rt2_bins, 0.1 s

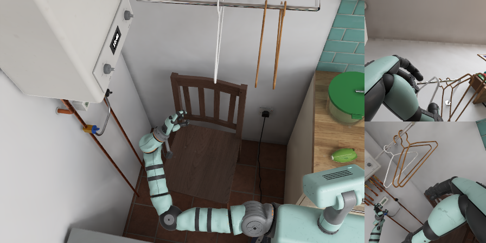R 325 -74 1426, -35 91 -21, 93 32 -15, 81, tips 13 -10 103, 18 89 104, 3 90 105. L 354 517 1273, 57 -82 3, -3 -5 -100, 28, tips 13 -11 91, 13 -67 91, 5 -37 62. Camera -244 299 2356, 46 19 -87, 20 -97 -11

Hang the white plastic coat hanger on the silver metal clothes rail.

1 128 128 128 128 128 128 0 128 128 128 128 128 128 128 128 128 128 128 128 128 128 128 166 128 128 128 128 128 128 128 128 128
